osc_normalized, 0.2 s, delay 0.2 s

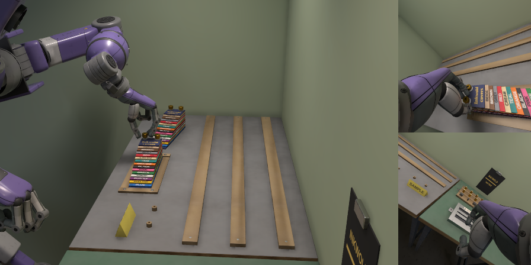R 348 -432 123, 0 -1 -100, 100 0 0, 16, tips 17 25 107, 17 69 108, 6 44 74, -10 40 66. L 452 164 83, 1 0 -100, -86 -52 -1, 19, tips 15 -30 124, 24 -63 126, 7 -64 125, -10 -40 66. Base. Camera 706 -1086 558, -7 93 -35, 100 8 0

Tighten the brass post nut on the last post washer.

[0.000, 0.000, 0.000, 0.000, 0.000, 0.000, 0.66, 0.000, 0.000, 0.000, 0.000, 0.000, 0.000, 0.000, 0.000, 0.000, 0.000, 0.000, 0.000, 0.005, 0.000, 0.002, 0.003, 0.003, 0.592, 0.59, 0.000, 0.000, 0.000, 0.000, 0.000, 0.000, 0.000, 0.000, 0.000, 0.000, 0.000, 0.000, 0.000, 0.000, 0.000]
